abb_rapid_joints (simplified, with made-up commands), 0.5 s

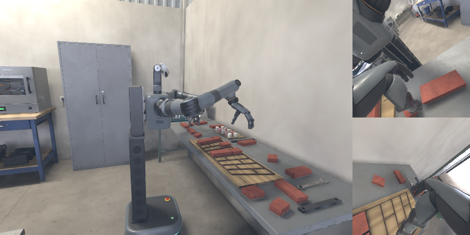R joints 46 94 -25 105 -114 99 -105, 519 -399 251, -1 0 -100, 57 -82 -1, 96, tips 17 -13 122, 29 106 123, 6 107 125, -18 107 121. L joints 71 72 -68 116 126 -97 -108, 413 192 101, 1 -1 -100, 98 22 1, 64, tips 17 -7 124, 27 -87 124, 6 -87 125, -13 -40 67. Torso joints 635. Base. Camera -109 -1358 530, 21 95 -22, 98 -22 1
T_ROB_R: MoveAbsJ [45.6,94.3,-24.8,105.4,-113.8,98.6,-105.1], v10, fine, tool0;
T_ROB_R: g_MoveTo 96.0;
T_ROB_R: Set_thumb [16.9,-12.7,121.9];
T_ROB_R: Set_index [29.1,106.0,123.5];
T_ROB_R: Set_middle [5.6,107.0,124.6];
T_ROB_R: Set_ring [-18.0,106.8,121.1];
T_ROB_L: MoveAbsJ [70.6,71.9,-67.7,115.6,126.3,-97.2,-108.2], v10, fine, tool0;
T_ROB_L: g_MoveTo 63.7;
T_ROB_L: Set_thumb [17.0,-6.7,123.7];
T_ROB_L: Set_index [27.2,-86.8,124.5];
T_ROB_L: Set_middle [5.6,-86.9,124.6];
T_ROB_L: Set_ring [-13.1,-40.2,66.7];
Set_torso [634.8];
Set_base [0.0,0.0,0.0];

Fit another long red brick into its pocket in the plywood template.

T_ROB_R: MoveAbsJ [45.5,94.4,-24.8,105.5,-113.8,98.6,-105.1], v10, fine, tool0;
T_ROB_L: MoveAbsJ [65.0,75.2,-69.5,115.2,118.8,-101.0,-122.6], v150, fine, tool0;
T_ROB_L: g_MoveTo 63.6;
T_ROB_L: Set_thumb [17.2,-6.8,123.7];
T_ROB_L: Set_index [26.9,-87.0,124.5];
T_ROB_L: Set_middle [5.6,-87.1,124.6];
T_ROB_L: Set_ring [-13.1,-40.2,66.8];
